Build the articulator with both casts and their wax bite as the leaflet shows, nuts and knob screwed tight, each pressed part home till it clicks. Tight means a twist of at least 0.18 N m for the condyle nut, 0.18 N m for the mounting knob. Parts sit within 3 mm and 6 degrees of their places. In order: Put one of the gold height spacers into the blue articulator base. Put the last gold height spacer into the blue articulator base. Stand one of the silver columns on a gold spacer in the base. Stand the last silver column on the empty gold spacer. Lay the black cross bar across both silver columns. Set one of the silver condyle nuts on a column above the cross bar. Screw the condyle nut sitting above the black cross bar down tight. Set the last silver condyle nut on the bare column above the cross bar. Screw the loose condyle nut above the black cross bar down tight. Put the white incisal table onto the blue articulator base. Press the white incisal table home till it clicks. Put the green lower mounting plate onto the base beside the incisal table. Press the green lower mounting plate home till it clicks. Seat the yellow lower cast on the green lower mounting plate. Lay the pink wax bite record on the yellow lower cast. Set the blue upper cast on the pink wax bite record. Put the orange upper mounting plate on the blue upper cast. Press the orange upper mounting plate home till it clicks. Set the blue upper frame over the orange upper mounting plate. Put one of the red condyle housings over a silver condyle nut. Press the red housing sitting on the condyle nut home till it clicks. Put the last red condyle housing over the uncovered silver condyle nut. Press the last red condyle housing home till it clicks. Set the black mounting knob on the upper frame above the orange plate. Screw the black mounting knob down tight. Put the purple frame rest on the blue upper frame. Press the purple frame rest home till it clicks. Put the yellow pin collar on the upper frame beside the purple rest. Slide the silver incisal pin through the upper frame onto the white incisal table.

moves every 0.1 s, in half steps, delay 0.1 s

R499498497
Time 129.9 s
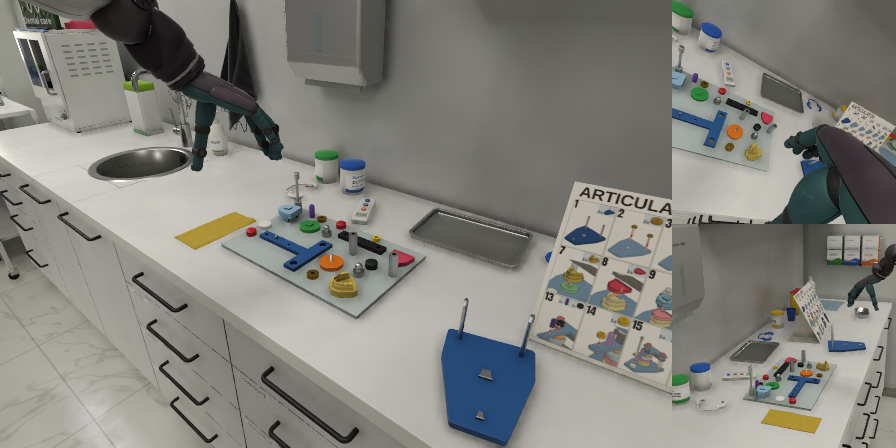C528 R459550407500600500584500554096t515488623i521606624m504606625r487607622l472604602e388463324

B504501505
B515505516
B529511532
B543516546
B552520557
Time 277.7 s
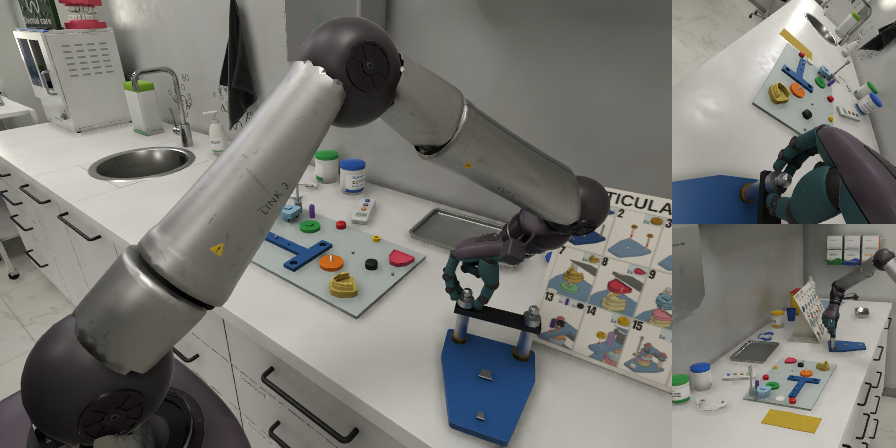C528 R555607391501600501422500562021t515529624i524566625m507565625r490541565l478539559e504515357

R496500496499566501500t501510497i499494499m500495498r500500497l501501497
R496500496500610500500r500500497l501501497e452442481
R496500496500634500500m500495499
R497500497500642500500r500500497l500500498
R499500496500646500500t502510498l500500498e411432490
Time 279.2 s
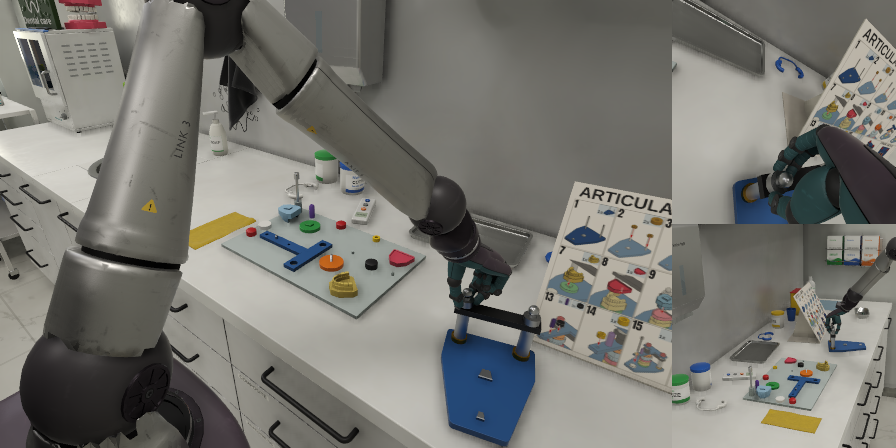C528 R554607391499600500592501540019t514530624i523564625m506563625r490543556l478542551e462500369

R500498500499568499500e394616637
R500496500499570499500
R500496500499584499500
R499498499499598499500
R500498500499618499500e450710600
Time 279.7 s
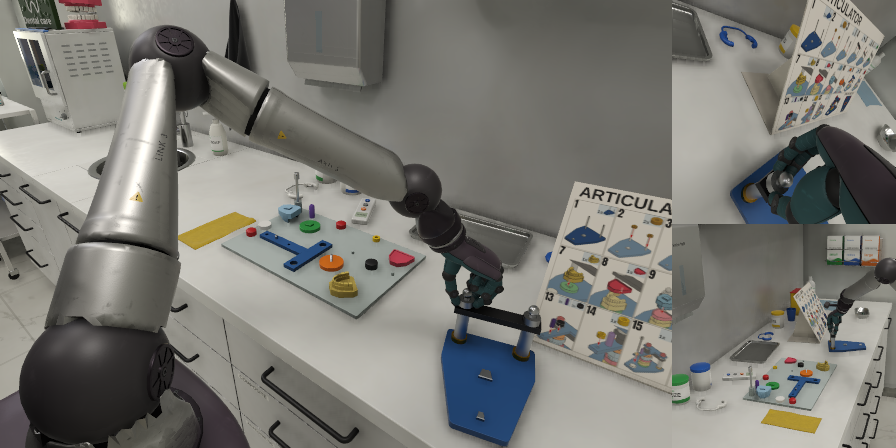C528 R554607391499600500600501493019t514530624i523564625m506563625r490543556l478542551e444525393

R500498500497628497500
R501498499497606497500
R500498497497568497500t504511498
hold
hold
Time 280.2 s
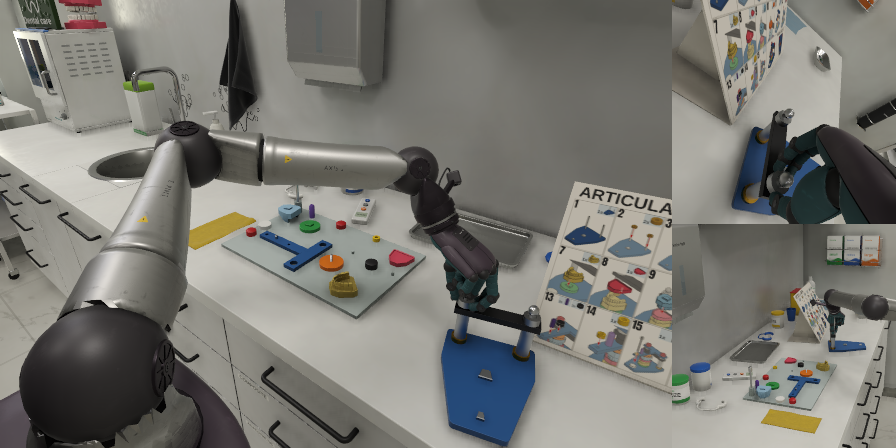C528 R554607391500600500575500433019t514530624i523564625m506563625r490543556l478542551e443550403

hold
hold
R501498499500502500500t502509498
R501498499500494500500t501504499i500498499m500499499
R501496499500458500500t500499500i500501500m500501500
R501494499500416500500t500497500i500503500m500503500e476410473
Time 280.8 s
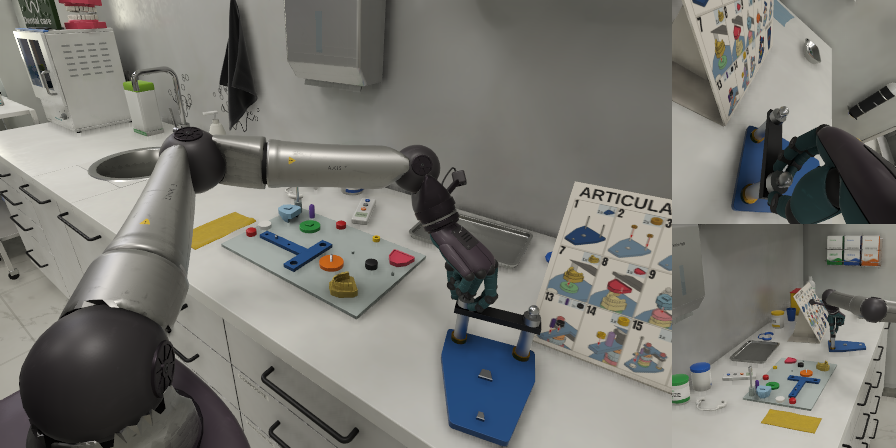C528 R554607391500600500573500432020t515529624i524565625m506564625r490543556l478542551e443549403

R500494497500390500500t500496500i500505500m500505500
R500494494500382500500t500493500i500507500m500507500r500500503l500499503
R500496494499384499500i500504500m500506500r500499504e558300390
R500496494500390497500t501497500r500498507l501498506
R499494496500394497500m500501501l500499503
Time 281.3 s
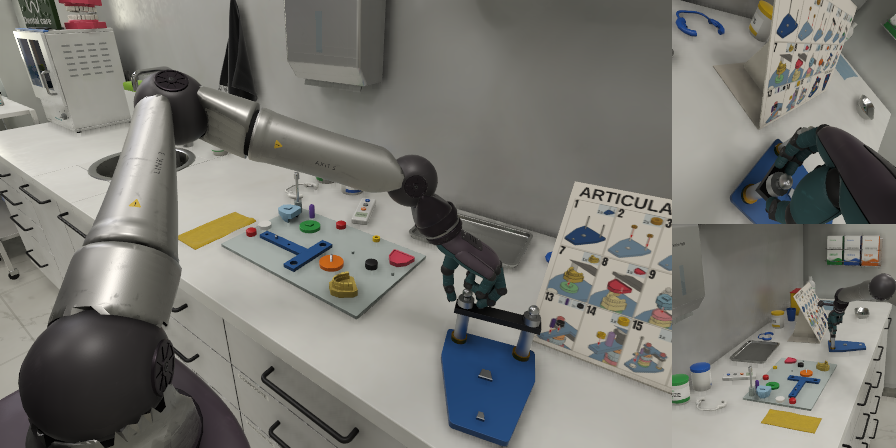C528 R554607391498600500600502495035t514522624i524572625m506572625r490542559l478541553e448516388

R497490497500396497500r500500504e635346314
R499486499502396496500m500499500r500500502l500500502e630390327
R500486500502390496500r500500502e616436357
R503490500503382497500e605474399
R503494500503372497500r500500502l501500502e599504437
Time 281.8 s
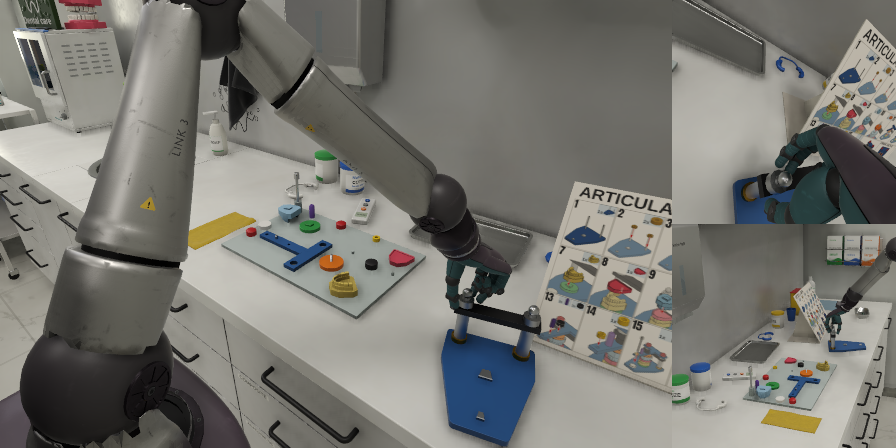C528 R554607391499600499584502554035t515522624i524572625m506572625r490541564l478540557e468496362

R503500500504362499500
R500504497503356500500
R499506496503354500500t500504500i500498500m500497500
R498508494501352501500t500505500i500497500m500495500e600568508
R496508493500352503500t500505500i500497500e595578517
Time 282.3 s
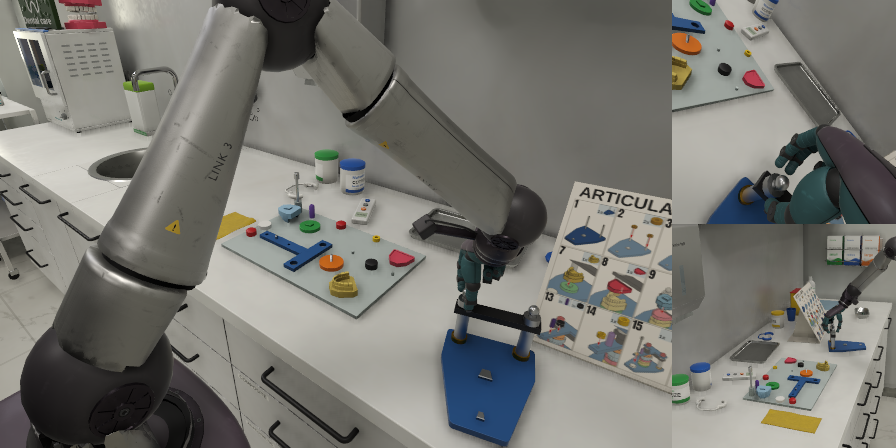C528 R555606392501600500510500599033t515522624i524571625m506571625r490541566l479540559e487499353

R496508493498352504500t500505500i500497501m500495500e588586524
R496508493498356504500i500497501e576586529
R496506493498388504500t499500500i500496500
Rt500503499i500499499
R498502494499502501500t500509498i500496499m500496499r500500498l500500499
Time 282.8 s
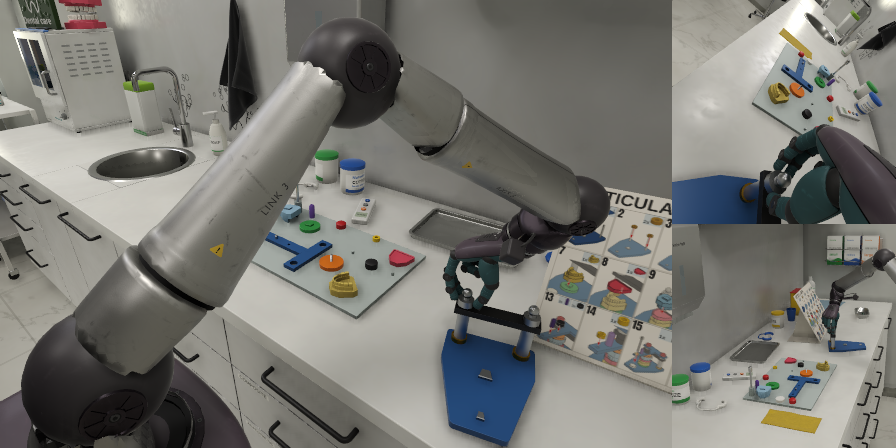C528 R555607392501600501422500563022t515528625i524566626m506564625r490541566l479540559e504515357

R498502494499566501500t501514497i499495499m500494498r500500497l500500497
R498500494500612500500t501511497m500495498e450440480
R496500496500634500500t502511497i499495499m500494498r500500497
R497500497500642500500i499494498r500500497l501501498
R497500497500646500500t503511497l501501498
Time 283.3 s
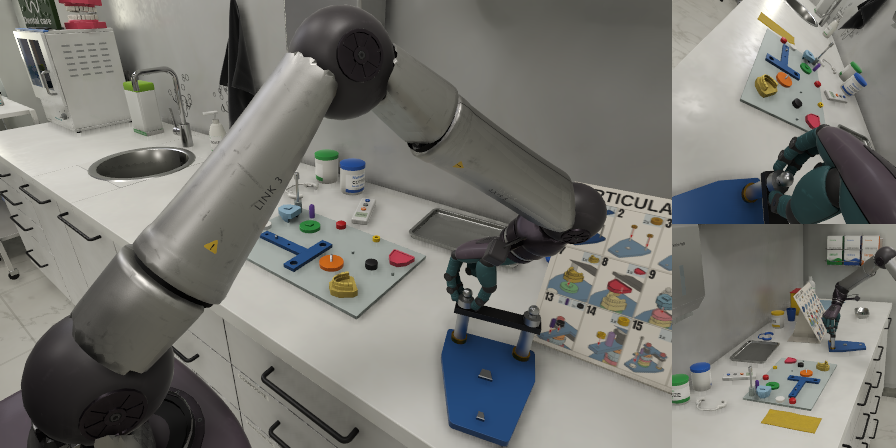C528 R554608391501600500460500592018t514531624i523565625m506563625r490541563l479540556e495505354

R497498497500648500500r500500497l501501498e405438498
R497498497500648500500t502512497l500500498
R499498499500642500500
R499498499500634500500r500501497l500500498
R499498499500616500500i500496499m500496498
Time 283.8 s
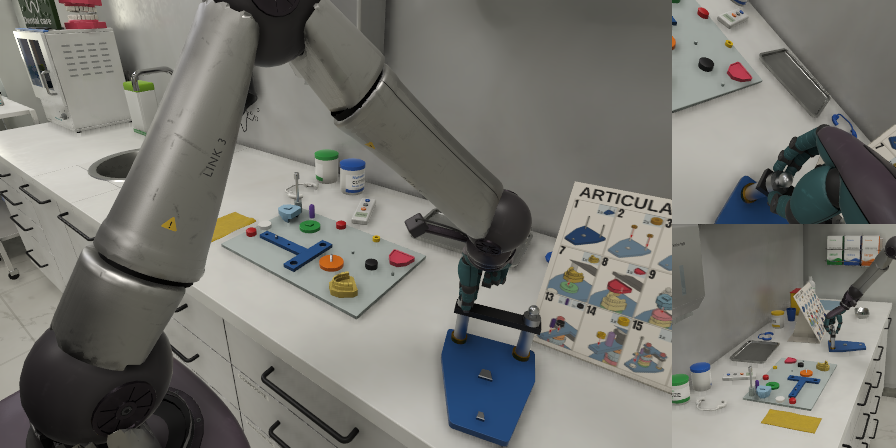C528 R554608391500600499544501590018t515530624i523564625m506562625r490541559l479540553e481497354

R499498499501598499500t502511497i500497499l500501498e418506562
R497498500500582497500t502510497r499501498
R499498501500574497500m500496499
R499496501500570497500t502512497i499495499r500501499
R500496500499568499500m500495498
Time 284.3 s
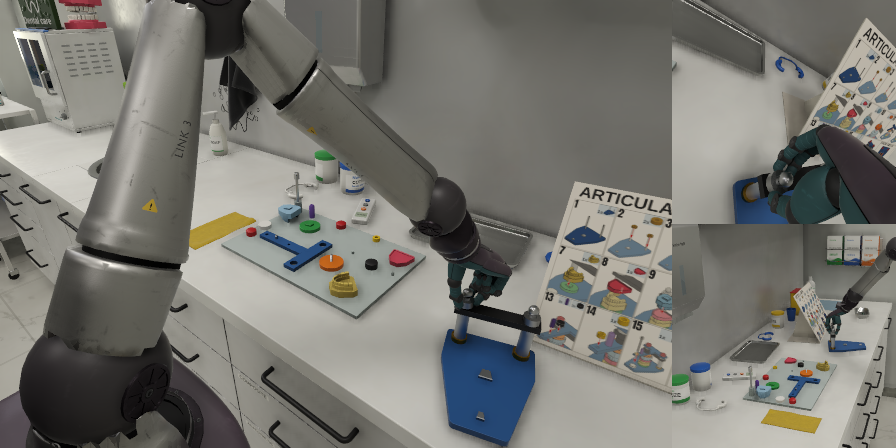C528 R554608391499600500590501544019t515530624i524565625m506563625r490542556l478541551e466498365

R500496500499568499500
R500496500499570499500
R500496500499582499500
R500498500499598499500e419696617
R500498500497616497500
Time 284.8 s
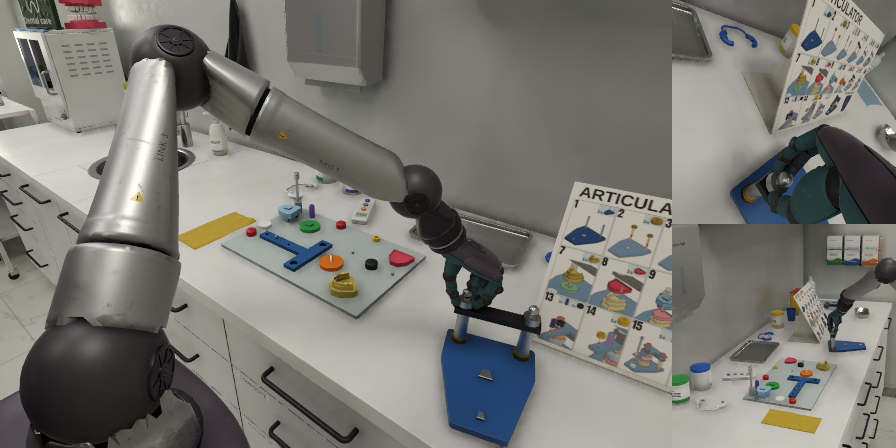C528 R554608391498600500600502493018t515530624i524565625m506563625r490543556l478542551e444525393

R501498501497628497500
R500498500497606497500
R500498500497570497500t504511497i499496499m500496499
hold
hold
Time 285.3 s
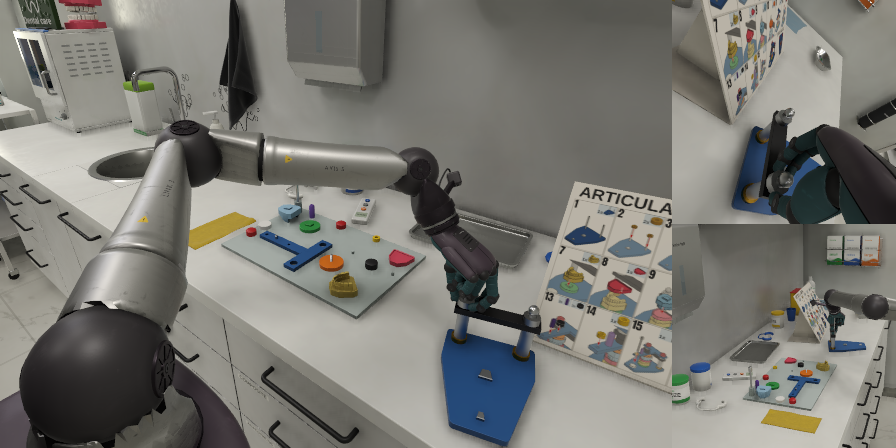C528 R554608391500600500574500433019t514530624i523564625m506563625r490543556l478542551e443549403

Rt504510497i500497499
hold
Rt503508498m500497499
R501498499t501503500i499499500m500499500
R501496499500496500500t500499500i500501500m500501500
R501496499500464500500t500497500i500503500m500503500e483474493
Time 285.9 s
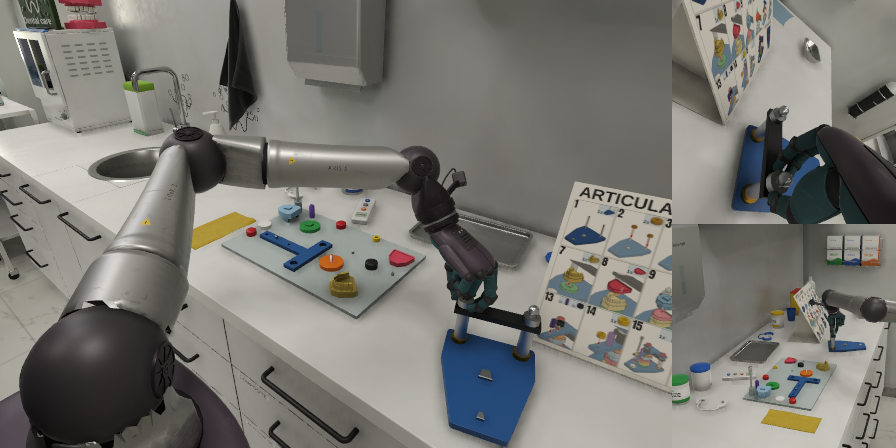C528 R554608391500600500572500431020t515529624i524565625m506563625r490543556l478542551e444550403

R501494499500422500500t500496500i500505500m500505500
R500494497500392500500t500493500i500506500m500508500r500500503l500500502
R500494494500382500500t500495500i500504500r500499504l500499503e511326428
R500496494501384499500r500497504l501498506
R500496494500390497500m500501500r500498505
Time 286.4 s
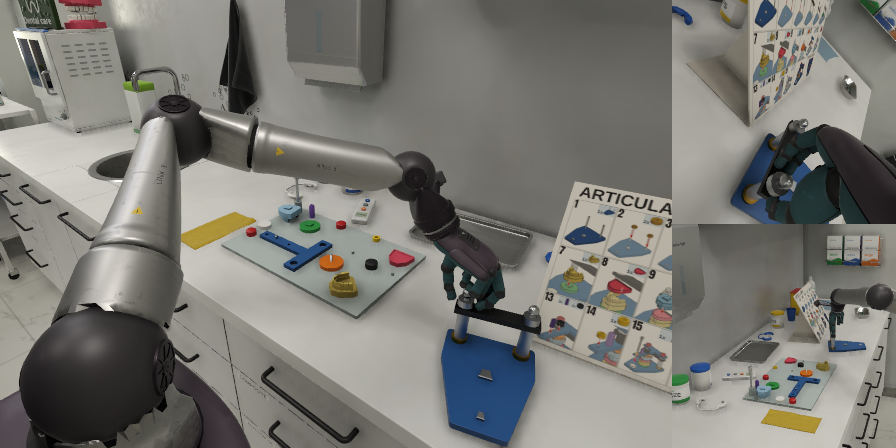C528 R554607392498600500597502478034t515522624i524572625m506572625r490542559l478541553e444526394

R499494496500394497500r500500504l500500503
R497490497500396497500m500499500r500500504l500500502e633338315
R499486499500396497500l500500502e633382321
R501486499502392496500r500500502e618428350
R503488500502386496500e605466389
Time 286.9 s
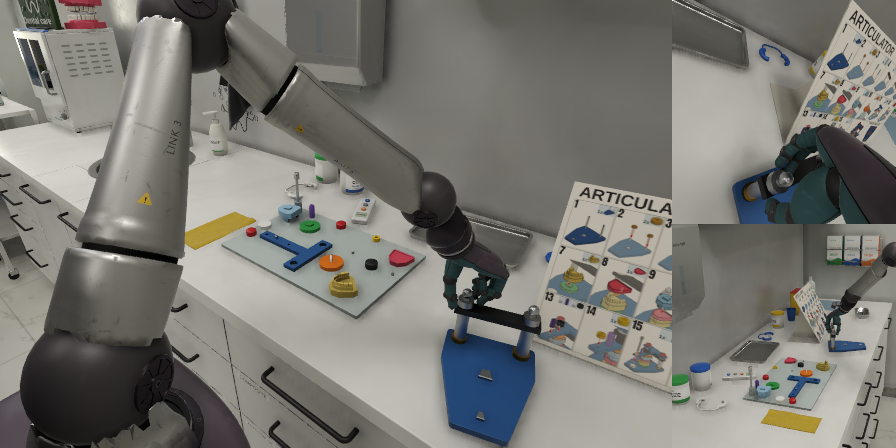C528 R554607391498600499592502540035t515522624i524572625m506572625r490540565l479540558e463499368

R503494500503376497500l500499501e598498429
R501498501504366499500
R501502499503358500500
R499506496503352500500t500501500m500499500e604554496
R499506493501352501500t500505500i500496500m500495500
